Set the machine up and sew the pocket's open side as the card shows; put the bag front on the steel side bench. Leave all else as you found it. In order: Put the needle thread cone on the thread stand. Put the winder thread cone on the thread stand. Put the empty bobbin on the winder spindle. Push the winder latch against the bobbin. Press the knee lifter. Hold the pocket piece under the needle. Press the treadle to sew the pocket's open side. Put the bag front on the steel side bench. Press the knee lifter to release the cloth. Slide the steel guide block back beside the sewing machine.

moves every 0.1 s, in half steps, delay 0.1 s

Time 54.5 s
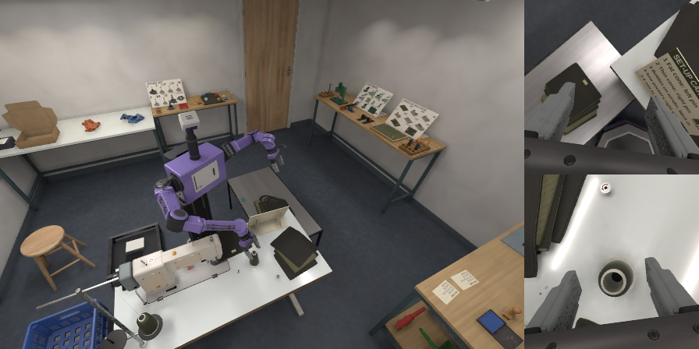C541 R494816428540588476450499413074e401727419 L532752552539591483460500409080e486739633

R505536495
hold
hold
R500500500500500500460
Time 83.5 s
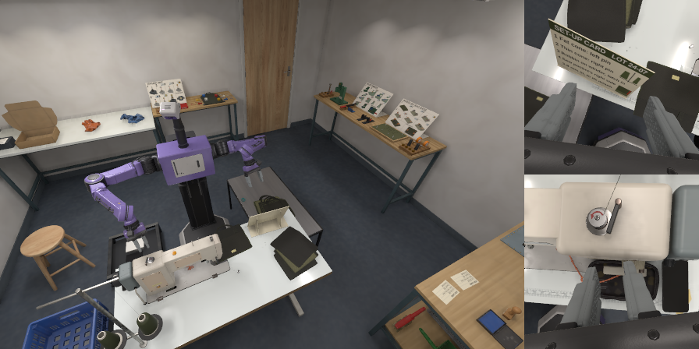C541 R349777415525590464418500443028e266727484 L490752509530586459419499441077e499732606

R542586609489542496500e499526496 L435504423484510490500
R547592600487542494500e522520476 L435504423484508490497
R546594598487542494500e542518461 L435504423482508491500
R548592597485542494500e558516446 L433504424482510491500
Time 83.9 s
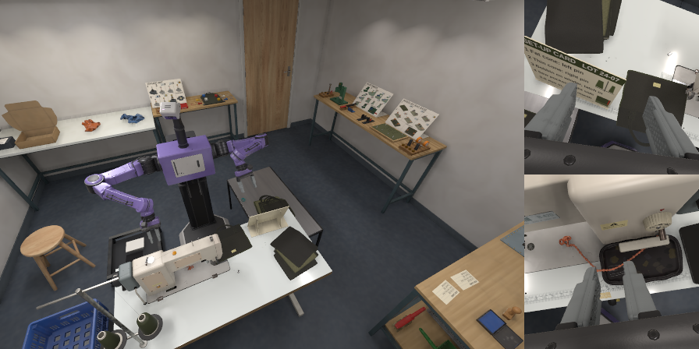C541 R355789431518587455408498461028e266730483 L481753498532581452417499444074e501725598

R546592598485542494496e582518434 L433504426483510493500
R545588600479540493500 L435504425484510490500
R542582598473540494493 L435502423484510490500e492466414
R536570597467536495500 L435504423484510490497e485472409
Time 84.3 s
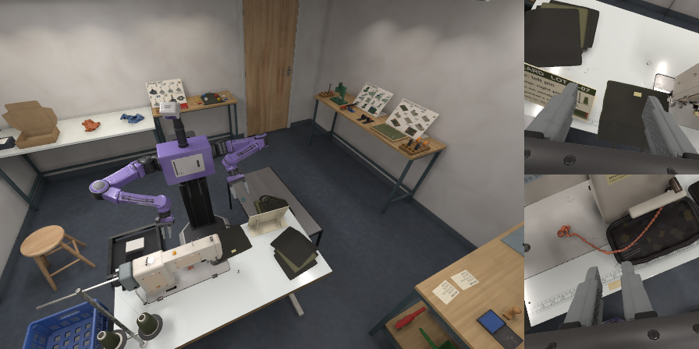C541 R362804447508582444401498483024e278732473 L471754486533575443414499448074e501717586

R529558592463532496496 L433502424482510491500
R523542579465524498500 L435502423482510491500
R516530562471518499500 L435502427483510493500
R508518539 L443502436485508492496
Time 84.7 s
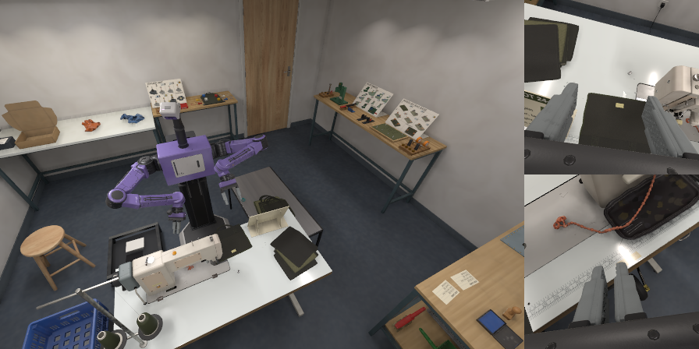C541 R368815464497568427400500504013e311738462 L459754472534567434411500454074e497712567

R503508518492506499500 L453500449489506494500
L468500467
hold
L495498495498502500500
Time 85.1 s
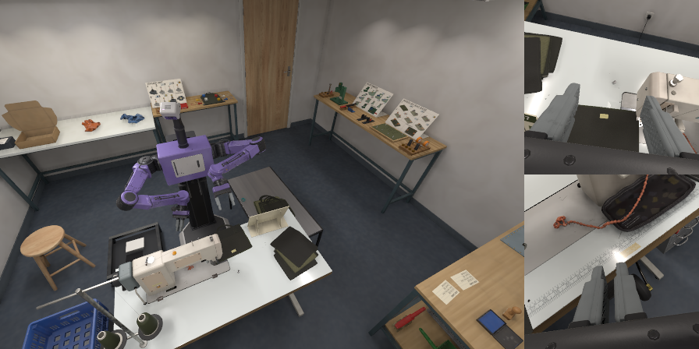C541 R368817467495564424400501507013e316739462 L452755464534562430410500456070e494710559

hold
hold
hold
L498500500
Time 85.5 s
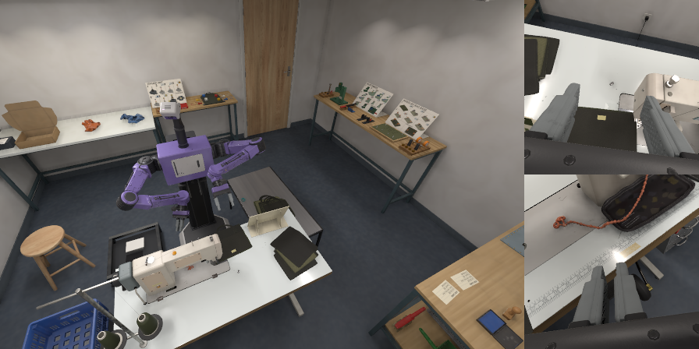C541 R369817467495564424400500507013e316739462 L452755464534562429410500457070e494710559

hold
hold
hold
Re494508501 L500500500
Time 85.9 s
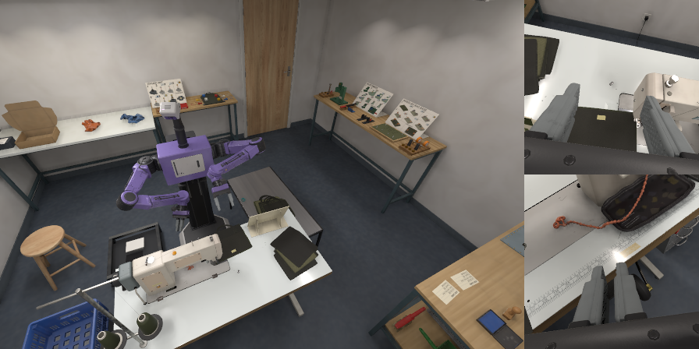C541 R368817467495564424400500507013e316739462 L451755464534562429410500457070e494710559

Re472536505
Re453560510
R500500500e442580518
Re441584524
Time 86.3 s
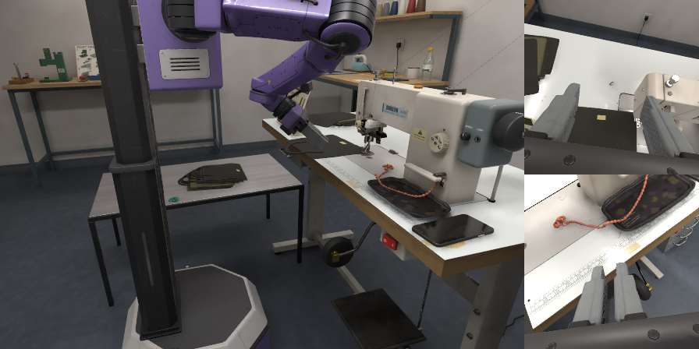C522 R546566462574565483478500403013e542492406 L562504543575562522529500404070e474459600

Re462584449
Re457584453
Re452582457
Re447582460
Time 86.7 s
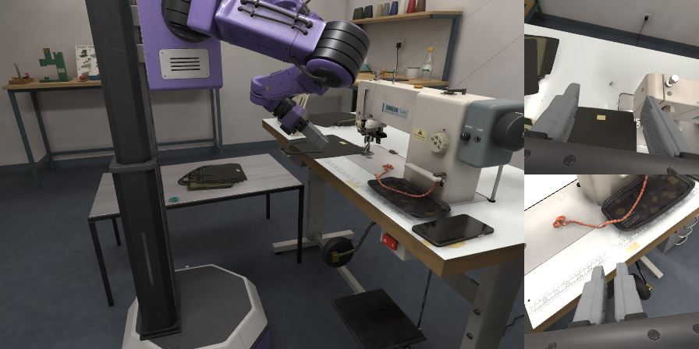C522 R546566462574565483477500403013e534509396 L562504543575562522529500404070e474459600

Re442580464
Re435580469
Re439570476
hold
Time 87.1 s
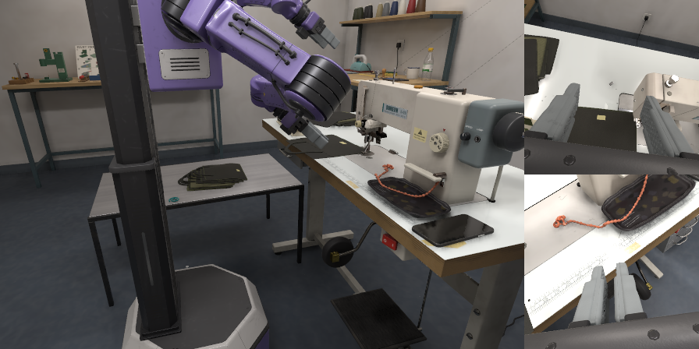C522 R546566462574565483477500403013e527519391 L562504543575562522529500404070e474459600

R499500498499500498500
R500500500
hold
hold
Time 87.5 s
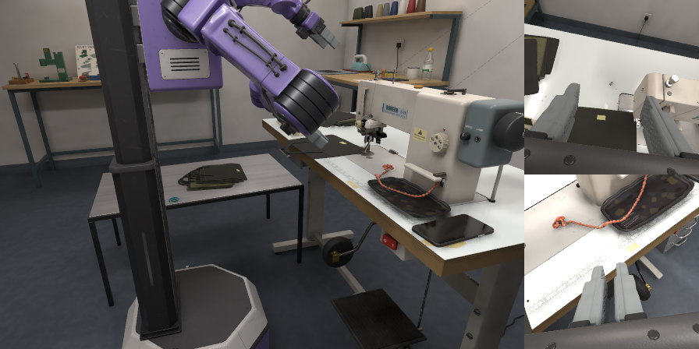C522 R546566462575564483477500403013e523524389 L562504543575562522529500404070e474459600

hold
R500500500
R500506500 L500504500
R500514500e496516499 L500514500e500512500
R500524500e496528499 L500524500e500524500
R500534500e497540499 L500536500e500538500
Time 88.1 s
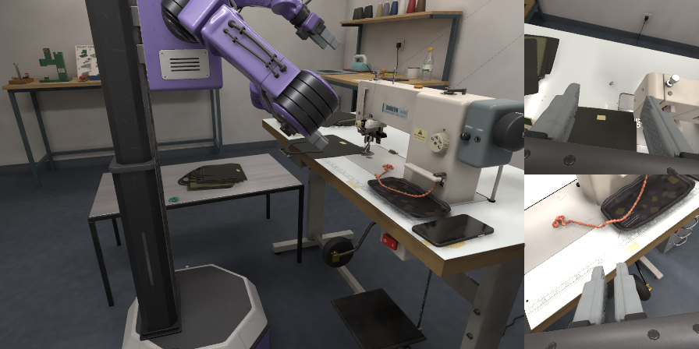C522 R546568462575564483477500403013e522526389 L562505543575562522529500404070e474461600

R500544500e500546500 L500544500e500546500
R500554500e500552500 L500554500e500552500
R500562500e497558499 L500562500e502558499
R500564500e496560499 L500564500e502558499
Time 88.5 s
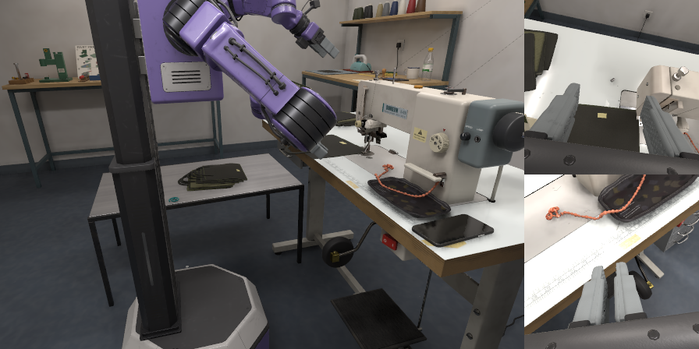C522 R546576462575564483477500403013e522534389 L562514543575562523529500404070e474469600

R500564500e496560499 L500564500e502558499
R500558500e498556501 L500558500e502556499
R500556500e500554500 L500556500e502556499
R500552500e502552499 L500552500e500554500
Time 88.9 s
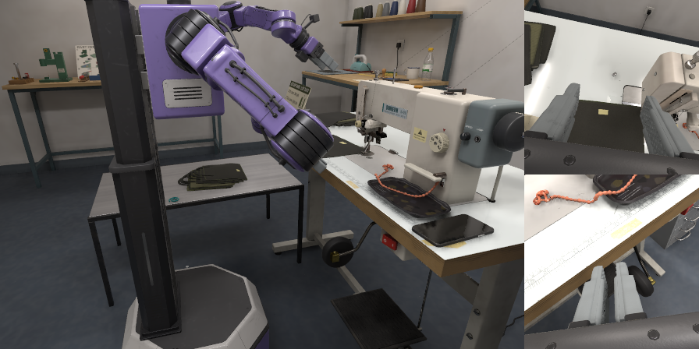C522 R546585462575564483477500403013e521542389 L562523543575562523529500404070e474476600

R500552500e500554500 L500554500e500554500
R500550500e500554500 L500552500e500554500
R500554500e500554500 L500554500e500554500
R500554500e500554500 L500552500e500554500
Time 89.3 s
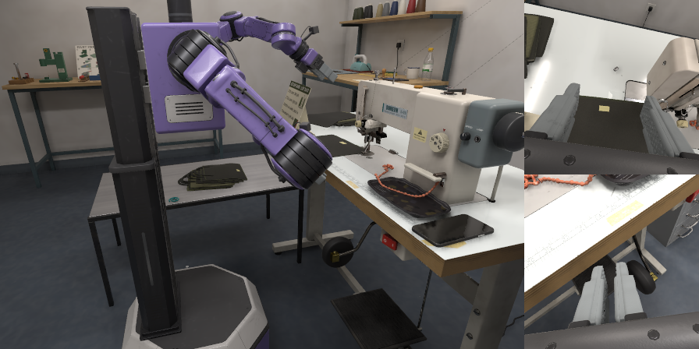C522 R546595462575564483477500403013e521553389 L562532543575562523529500404070e474487600

R500554500e500554500 L500552500e500554500
R500554500e500554500 L500554500e500554500
R500554500e500554500 L498554501e500554500
R500554500e500554500 L498554501e500554500
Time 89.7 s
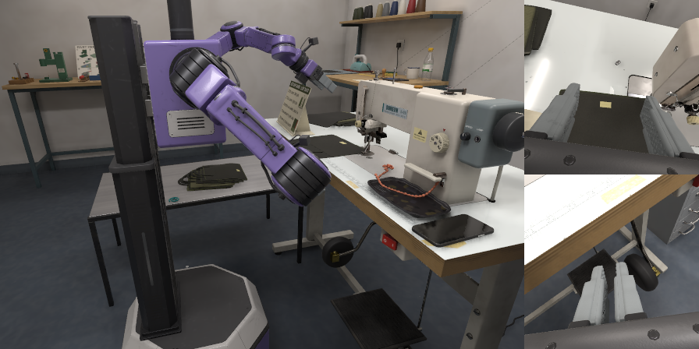C522 R546604462575564483477500403013e521562389 L562541543575562523529500404070e474496600

R500552500e500552500 L500552500e500552500
R500550500e500552500 L500552500e500552500
R500550500e502552499 L500550500e500552500
R500552500e500554500 L500554500e500554500
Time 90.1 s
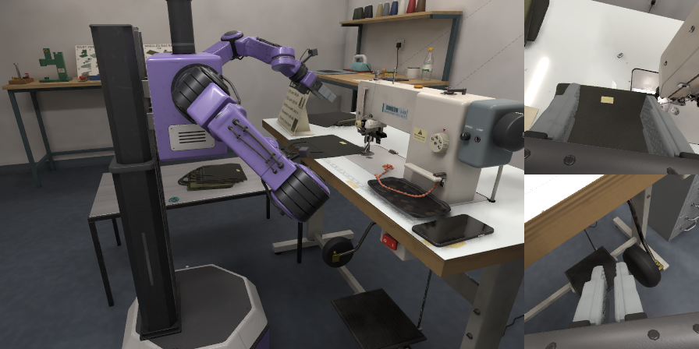C522 R546612462575564483477500403013e521570389 L562550543575562523529500404070e474504600

R500552500e502554499 L500552500e500554500
R500558500e500556500 L500556500e502556499
R500554500e500554500 L500554500e500554500
R500554500e500554500 L500554500e500554500
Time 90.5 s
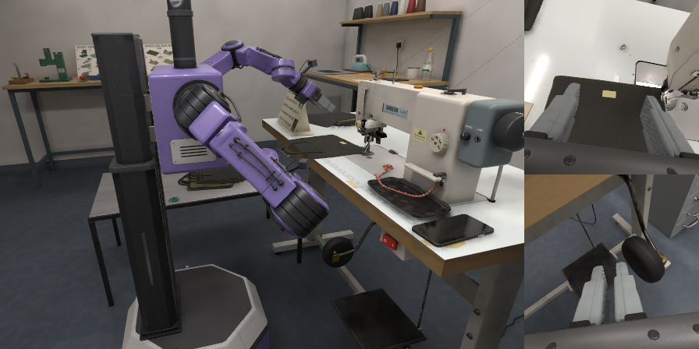C522 R546620462575564483477500403013e521577389 L562558543575562523529500404070e474511600

R500554500e500554500 L500554500e500554500
R500556500e500554500 L500554500e500554500
R500554500e500554500 L500554500e500554500
R500552500e500554500 L500552500e500552500
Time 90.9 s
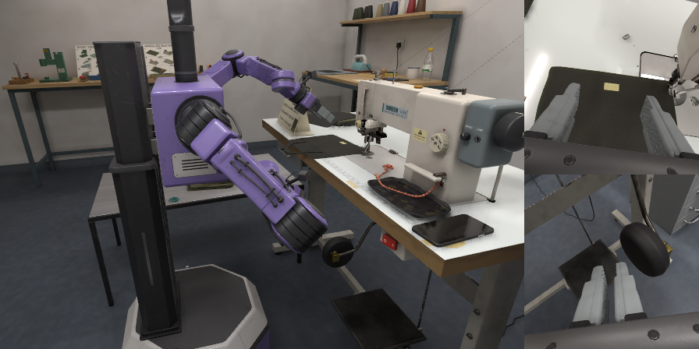C522 R546629462575564483477500403013e521586389 L562567543575562523529500404070e474520600

R500552500e500554500 L500552500e500554500
R500552500e500554500 L500552500e500554500
R499550498e502552499 L500550500e500552500
R500542500e504550501 L500544500e497550499
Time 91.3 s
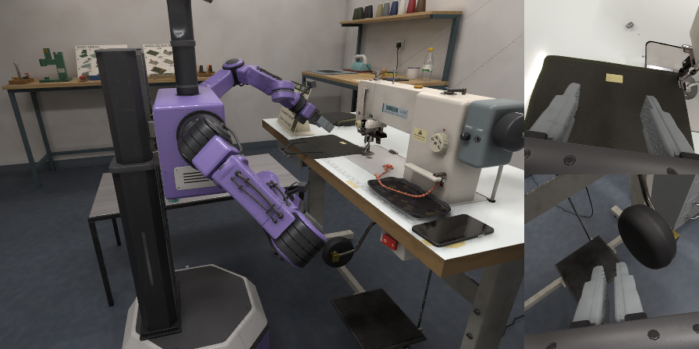C522 R546639462575564483477500403013e521597389 L562576543575562523529500404070e474531600

R500532500e504540501 L500532500e497540499
R500522500e503528501 L499520498e500528500
L500510500
hold
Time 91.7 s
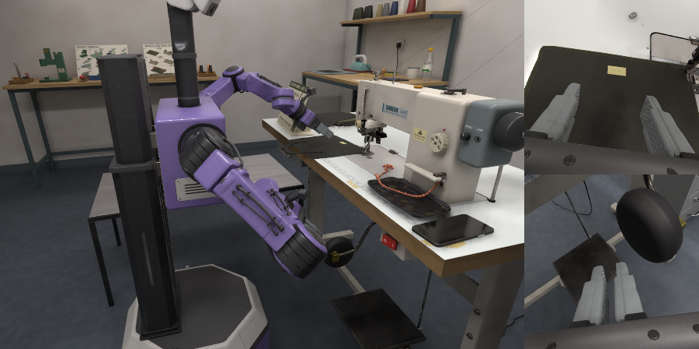C522 R546643462575564483477500403013e522602389 L562580543575562522529500404070e474536600

L498502501
hold
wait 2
R503500482 L500512500
R508500461 L499522498
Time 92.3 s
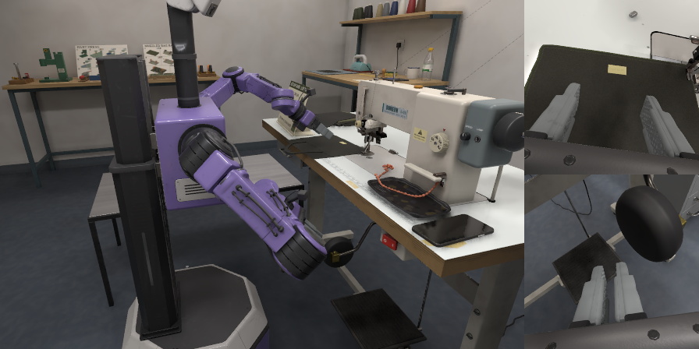C522 R546643462575564483477500403013e522602389 L562581543575562522529500404070e474536600

R513502443 L499532498
R515504436 L499532496
R516508438 L499532498
R515510443 L499530498502498499500
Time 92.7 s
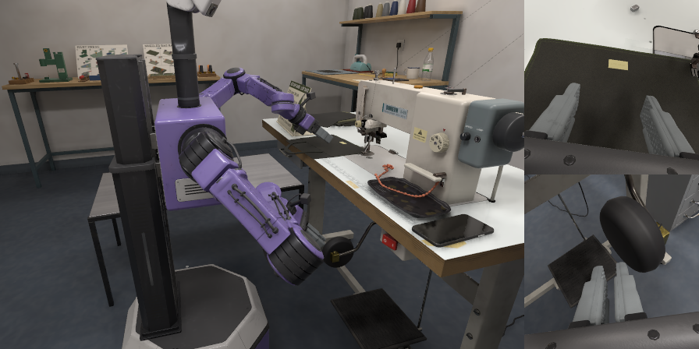C522 R548643455575564483477500403013e518599381 L562585543575562523529500404070e475538600

R516510446 L499522498
R517508448
R514504458 L499506498500500500500
L499506498
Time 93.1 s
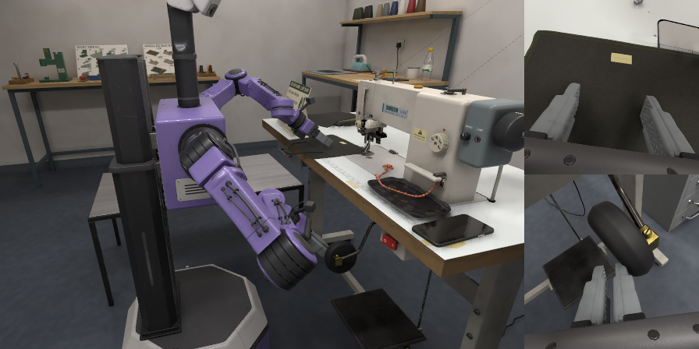C522 R549645447574565485479501402011e514595373 L561588543576561524530500405070e476538600

L494506500501504502500
R507498483 L489506499501506502500
L484506501501508502500
L481506500501508502500
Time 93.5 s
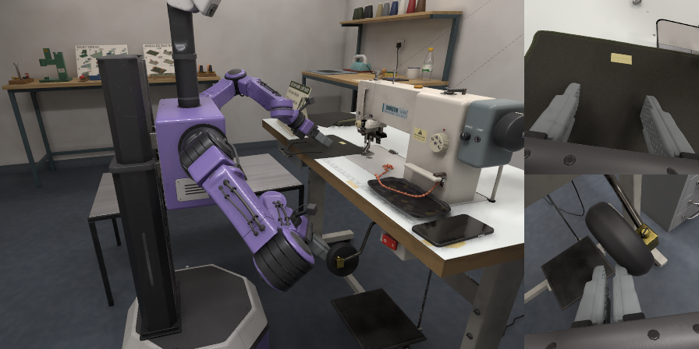C522 R550646446574565485480501402011e512593371 L561588543576561523528500404070e475539600

R506498487 L486506502
L492506501
L496506499499502503500
R506498485
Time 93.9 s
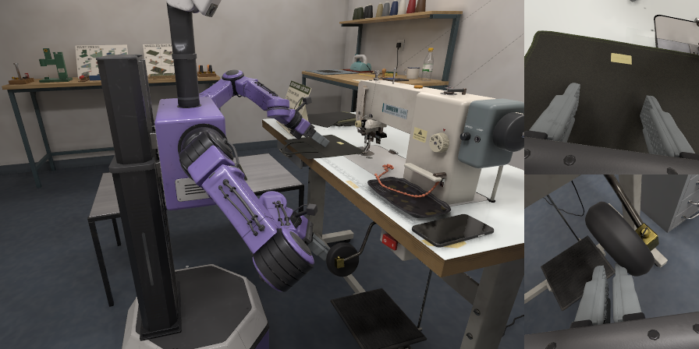C522 R550646446574565485480501402011e512593371 L559588543577561520525500403070e472540602

hold
hold
R502494499e504512511 L498508501
R497490516
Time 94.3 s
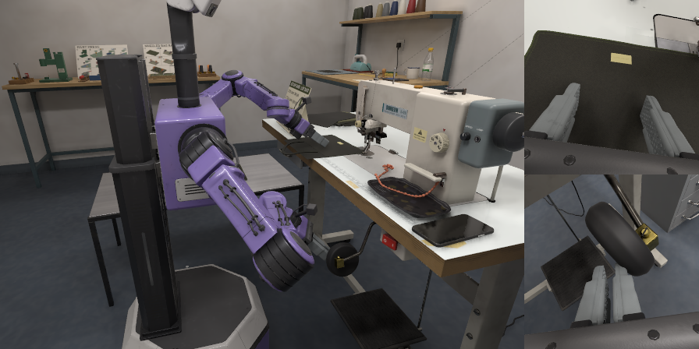C522 R550646446574565485480501402011e512594371 L559588543577561519524500403070e472540602

R493486532
R492486539
R488488546
R488492552
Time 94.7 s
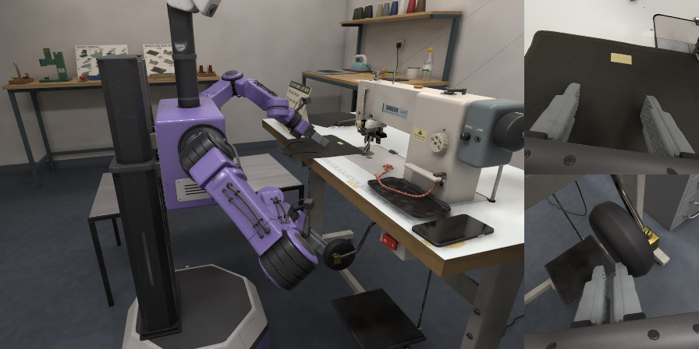C522 R548644451574565484479501402012e515597376 L559588543577561519524500403070e472540603

R484496556 L500510500
R486498555
R490498539
R495500523 L498510501
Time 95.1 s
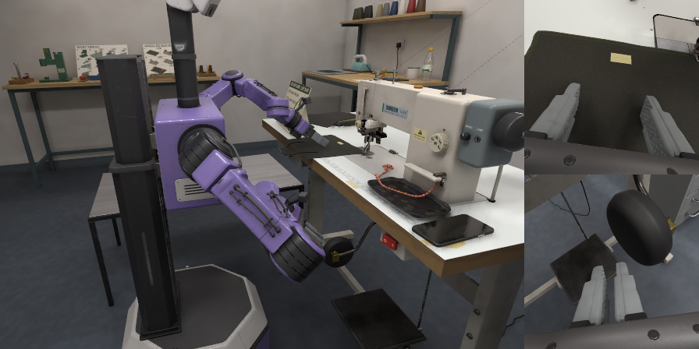C522 R546643460575564483477500403013e521601386 L559588543577560519524500403070e472540603

Re498508507
hold
hold
R500500500 L500510500
